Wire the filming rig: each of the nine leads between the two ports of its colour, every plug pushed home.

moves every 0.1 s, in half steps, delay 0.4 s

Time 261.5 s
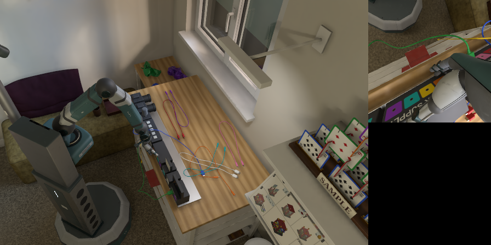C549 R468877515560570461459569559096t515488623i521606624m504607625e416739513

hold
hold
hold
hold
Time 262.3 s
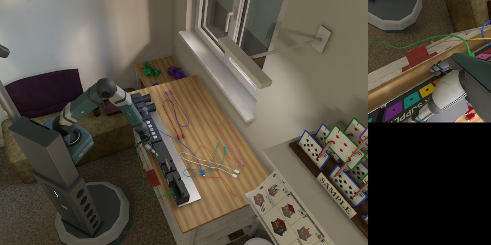C549 R468877515560570461459569559096t515488623i521606624m504607625e416739513

hold
hold
hold
hold
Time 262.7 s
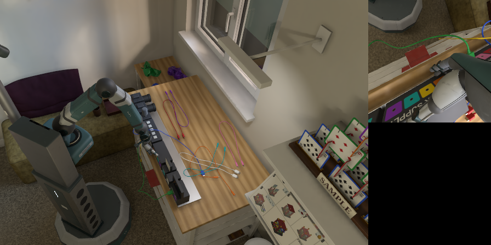C549 R468877515560570461459569559096t515488623i521606624m504607625e416739513

hold
hold
hold
hold
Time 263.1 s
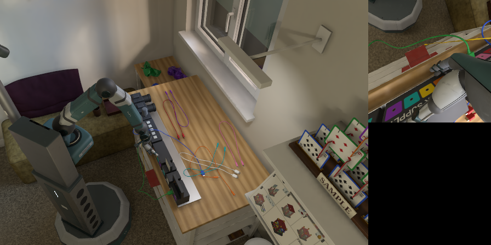C549 R468877515560570461459569559096t515488623i521606624m504607625e416739513

hold
hold
hold
hold
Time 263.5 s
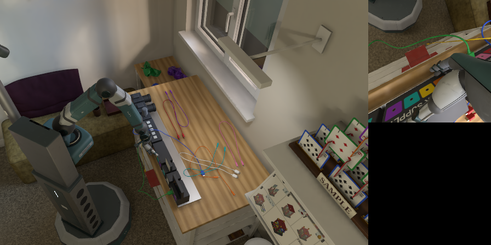C549 R468877515560570461459569559096t515488623i521606624m504607625e416739513

hold
hold
hold
hold
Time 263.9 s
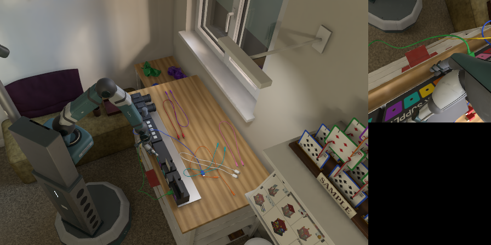C549 R468877515560570461459569559096t515488623i521606624m504607625e416739513

hold
hold
hold
hold
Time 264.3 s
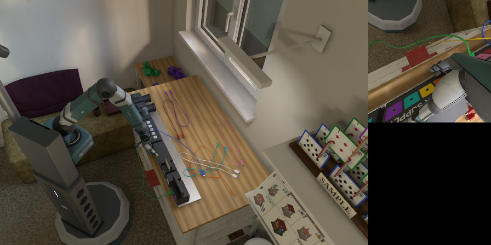C549 R468877515560570461459569559096t515488623i521606624m504607625e416739513

hold
hold
hold
hold
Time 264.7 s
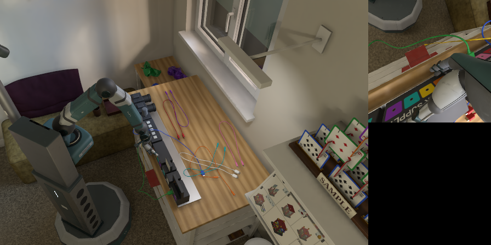C549 R468877515560570461459569559096t515488623i521606624m504607625e416739513

hold
hold
hold
hold
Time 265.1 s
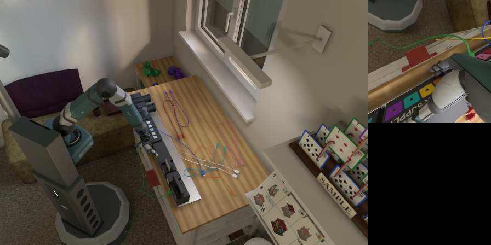C549 R468877515560570461459569559096t515488623i521606624m504607625e416739513

hold
hold
hold
hold
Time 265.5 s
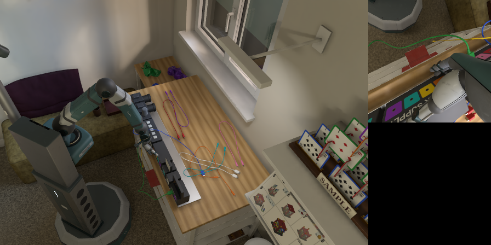C549 R468877515560570461459569559096t515488623i521606624m504607625e416739513

hold
hold
hold
hold
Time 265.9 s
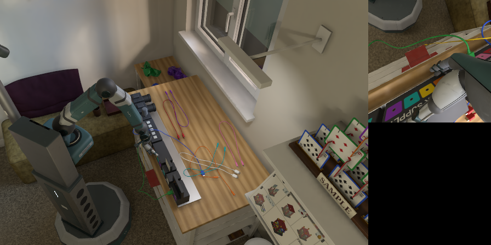C549 R468877515560570461459569559096t515488623i521606624m504607625e416739513

hold
hold
hold
hold
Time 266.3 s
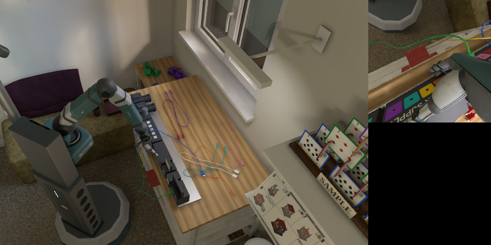C549 R468877515560570461459569559096t515488623i521606624m504607625e416739513

hold
hold
hold
hold
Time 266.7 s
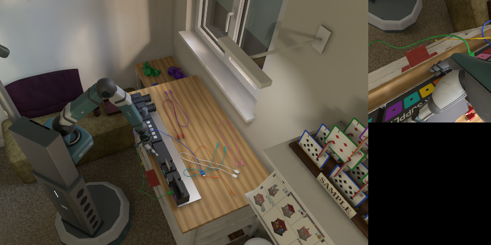C549 R468877515560570461459569559096t515488623i521606624m504607625e416739513

hold
hold
hold
hold
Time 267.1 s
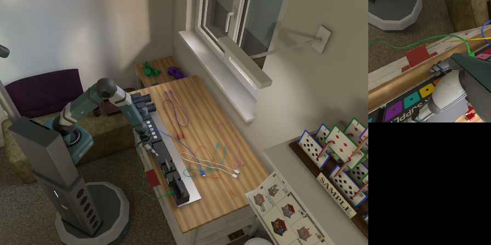C549 R468877515560570461459569559096t515488623i521606624m504607625e416739513

hold
hold
hold
hold
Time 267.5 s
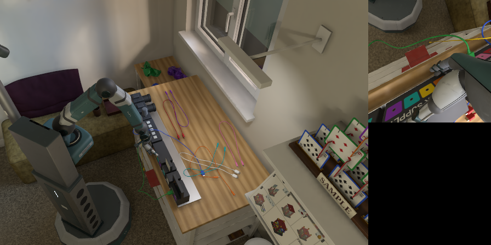C549 R468877515560570461459569559096t515488623i521606624m504607625e416739513

hold
hold
hold
hold
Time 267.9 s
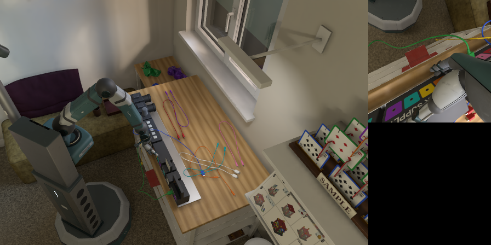C549 R468877515560570461459569559096t515488623i521606624m504607625e416739513

hold
hold
hold
hold
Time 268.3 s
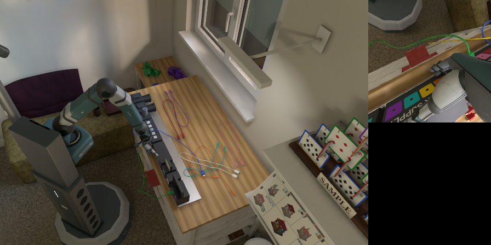C549 R468877515560570461459569559096t515488623i521606624m504607625e416739513

hold
hold
hold
hold
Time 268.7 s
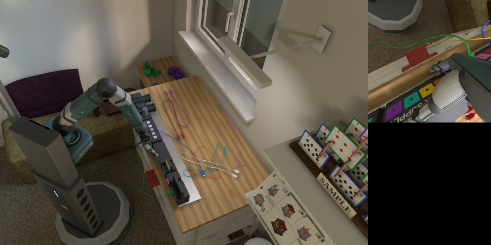C549 R468877515560570461459569559096t515488623i521606624m504607625e416739513

hold
hold
hold
hold
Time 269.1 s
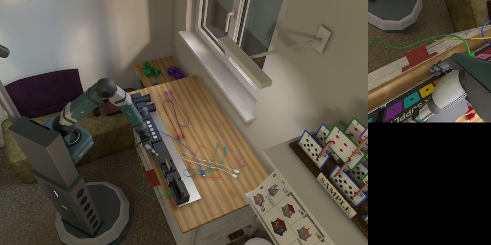C549 R468877515560570461459569559096t515488623i521606624m504607625e416739513

hold
hold
hold
hold
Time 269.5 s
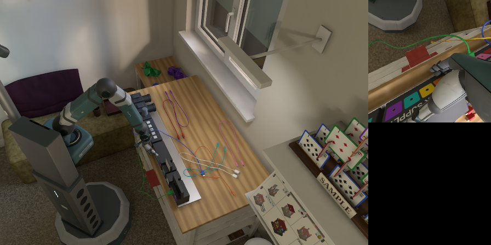C549 R468877515560570461459569559096t515488623i521606624m504607625e416739513

hold
hold
hold
hold
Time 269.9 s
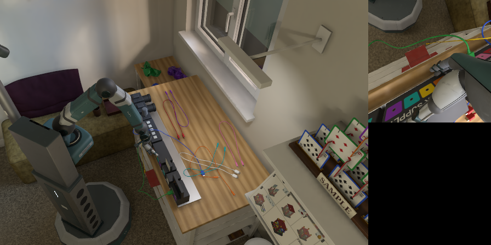C549 R468877515560570461459569559096t515488623i521606624m504607625e416739513

hold
hold
hold
hold
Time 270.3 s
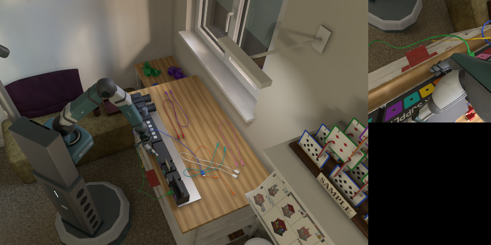C549 R468877515560570461459569559096t515488623i521606624m504607625e416739513

hold
hold
hold
hold
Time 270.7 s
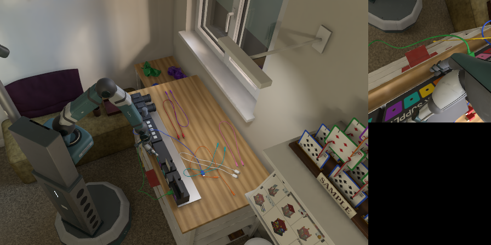C549 R468877515560570461459569559096t515488623i521606624m504607625e416739513

hold
hold
hold
hold
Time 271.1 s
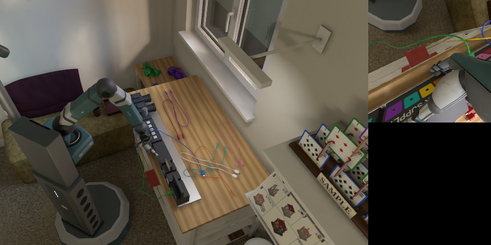C549 R468877515560570461459569559096t515488623i521606624m504607625e416739513

hold
hold
hold
hold
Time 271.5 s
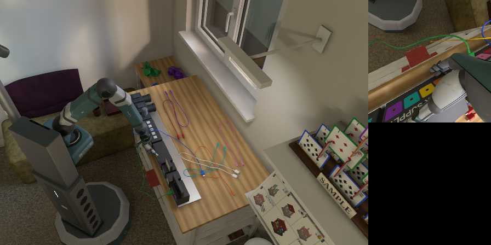C549 R468877515560570461459569559096t515488623i521606624m504607625e416739513

hold
hold
hold
hold
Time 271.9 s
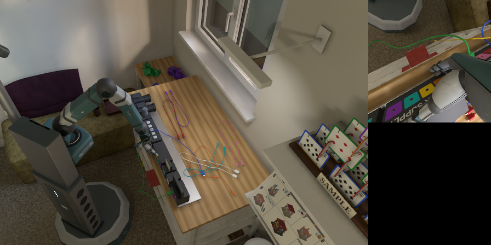C549 R468877515560570461459569559096t515488623i521606624m504607625e416739513

hold
hold
hold
hold
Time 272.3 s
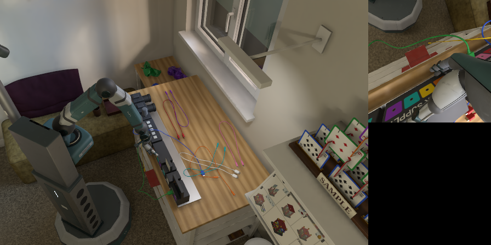C549 R468877515560570461459569559096t515488623i521606624m504607625e416739513

hold
hold
hold
hold
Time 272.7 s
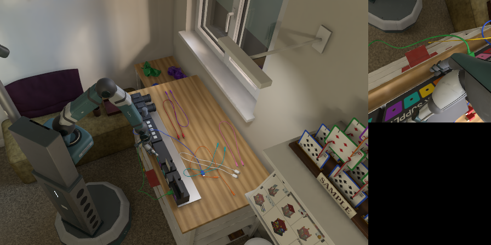C549 R468877515560570461459569559096t515488623i521606624m504607625e416739513

hold
hold
hold
hold
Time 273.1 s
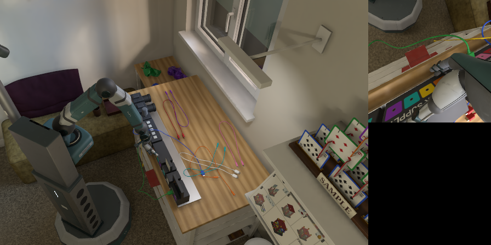C549 R468877515560570461459569559096t515488623i521606624m504607625e416739513

hold
hold
hold
hold
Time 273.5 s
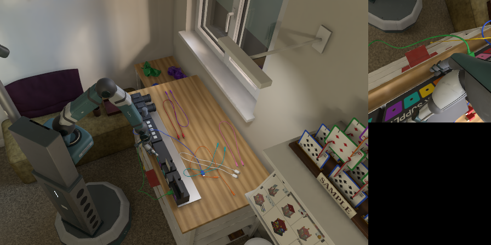C549 R468877515560570461459569559096t515488623i521606624m504607625e416739513

hold
hold
hold
hold
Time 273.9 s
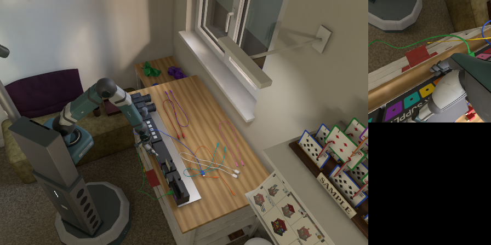C549 R468877515560570461459569559096t515488623i521606624m504607625e416739513

hold
hold
hold
hold
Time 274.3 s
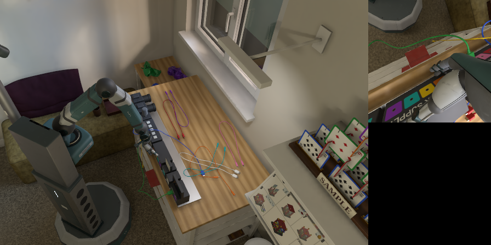C549 R468877515560570461459569559096t515488623i521606624m504607625e416739513

hold
hold
hold
hold
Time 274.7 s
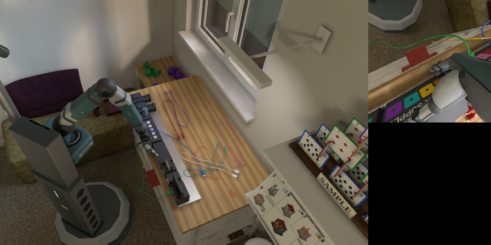C549 R468877515560570461459569559096t515488623i521606624m504607625e416739513

hold
hold
hold
hold
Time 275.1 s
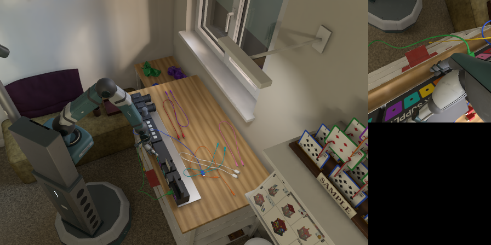C549 R468877515560570461459569559096t515488623i521606624m504607625e416739513

hold
hold
hold
R492494499500502500500t500514501i500491501m500490500
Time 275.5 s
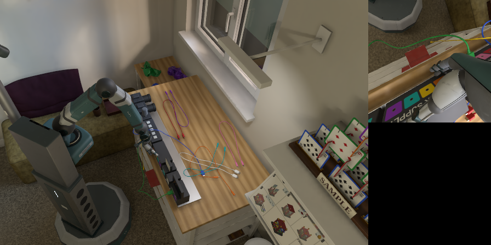C549 R468877515560570461459569559096t515488623i521606624m504607625e416739513

R480488496502506499500t500517501i500488501m500488500
R466480492502510499500i500486501m500488500
R454472487503514500500t500512500i500488500m500488500
R447466488504516499500t500514500i500488500m500488500
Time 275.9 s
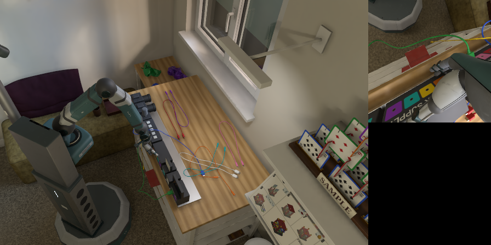C549 R468877515560570461459569559096t515488623i521606624m504606625e416739513

R442462495504516502500t500514500i500489500m500488500
R434458513505514506500t500512500i500489500m500488500
R426454534504510510500t500510500i500488500m500488500
R420452554503504513500t500508500i500488500m500488500
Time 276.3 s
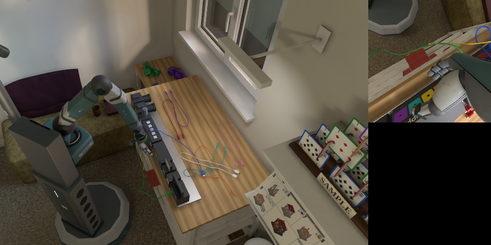C549 R460872513558570458464568564067t515507624i521588626m504590625e411734512

R415452570502502514500t500500499i500498500m500499500
R414466581500498516500t500507499i500495499m500498500
R415484588499492514500t499500500m500499500
R417502594498488513500t500507499i500492499m500495499
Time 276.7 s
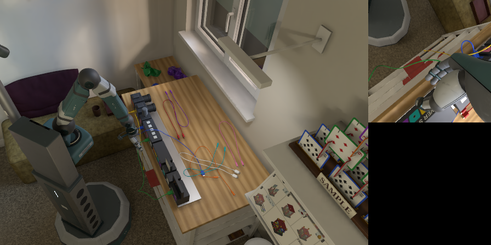C549 R445862517550574455467564569038t515522624i521574626m504575625e399725512

R417516600496484511500t500499501i500500501m500496500
R420522603495484510500t500504500i500499500m500499500
R421528601497484508500t500497501i500502501
R429544592497490505500t500498500i500501500m500499500
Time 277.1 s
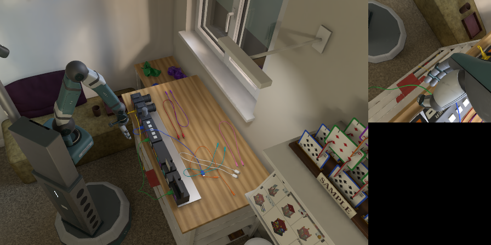C549 R427857534545578457459561568029t515526624i521568625m504572625e385719518

R440564580t500498500m500499500
R456588562501502502500i500501500
R469608549503508500500
R475614541504512499500
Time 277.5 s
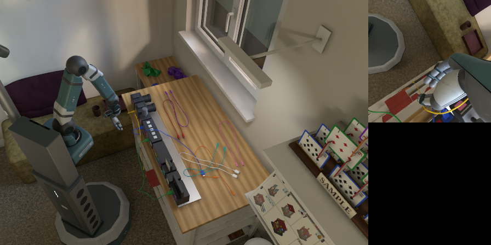C549 R410862554544580459448560561027t515527624i521567625m504570625e381721531

R478608535504512499500
R483584529504510499500
R487556519
R494526508502502499500
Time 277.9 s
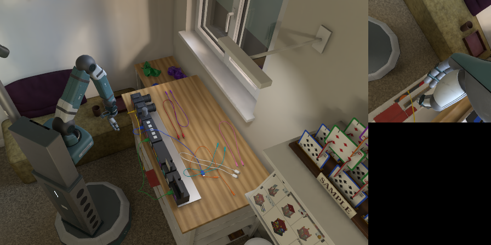C549 R402878565542581458449559562028t515525624i521568625m504568625e385734551

R497508503
hold
hold
R500502500500500500500
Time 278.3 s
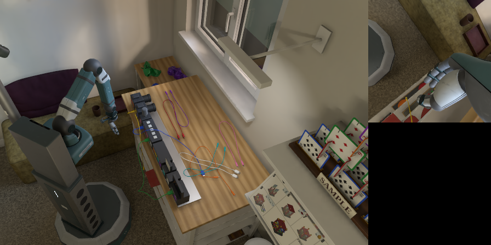C549 R398897571539581457453558567028t515525624i521568626m504568625e387749564

R500508500e500508500
R500520500e500520500
R500532500e500532500
R500544500e501542502
R500552500e502552506
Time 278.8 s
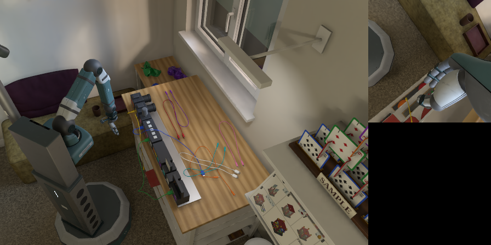C549 R398897572539581457454558567028t515525624i521568626m504568625e387750565

R500546500e501544502
R500542500e500542500
R500540500e499540498
R500542500e500542500
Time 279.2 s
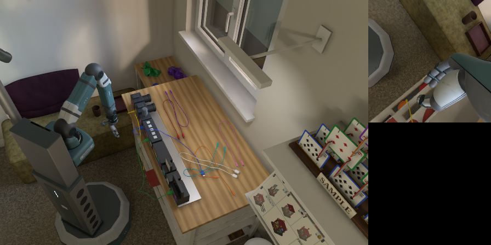C549 R398906572539581457454558567028t515525624i521568626m504568625e388757565

R500542500e500542500
R500542500e500542500
R500540500e500540500
R500538500e500538500
